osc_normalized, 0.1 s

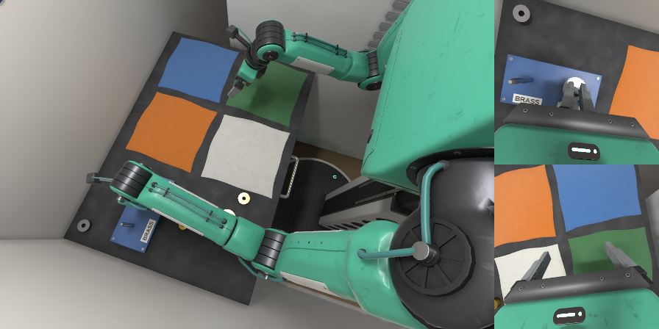R 476 -165 949, 43 1 -90, 1 -100 -1, 110. L 639 273 892, 38 4 -92, 10 -100 0, 12. Base. Camera 276 290 1606, 10 -28 -96, -94 -35 0

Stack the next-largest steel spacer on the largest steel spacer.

[0.000, 0.000, 0.000, 0.000, 0.000, 0.000, -1.00, 0.000, 0.000, 0.000, 0.003, -0.001, 0.001, 0.06, 0.000, 0.000, 0.000]
